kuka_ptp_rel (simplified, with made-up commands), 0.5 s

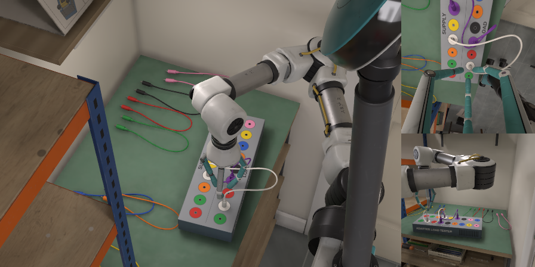R joints 108 66 -83 126 -77 100 78, 381 -222 143, 0 0 -100, -96 29 0, 26, tips 0 -19 200, 17 10 200, -17 10 199. Torso joints 242. Base. Camera 89 587 1486, 24 -56 -79, -92 -39 -1

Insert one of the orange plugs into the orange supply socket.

PTP_REL {A1 1.19, A2 -10.93, A3 0.19, A4 -18.61, A5 -5.77, A6 0.32, A7 -14.99}
GRIP(26.3)
SET_index({index_x -1.5, index_y -0.3, index_z 0.0})
SET_torso({t1 -2.3})
